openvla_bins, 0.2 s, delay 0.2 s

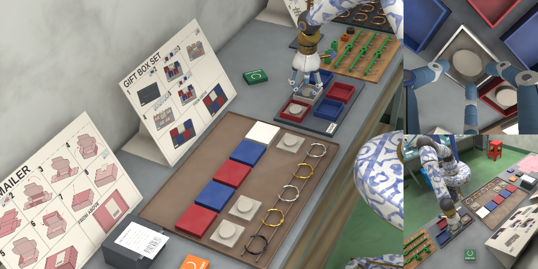R 343 -153 1930, 5 76 65, -29 63 -72, 45, tips 0 -42 146, 28 16 147, -15 9 146. Base. Camera 1172, -6 -77 -63

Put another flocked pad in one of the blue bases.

110 152 96 128 128 128 80 128 128 128 128 128 128 128 128 128 128 128 128
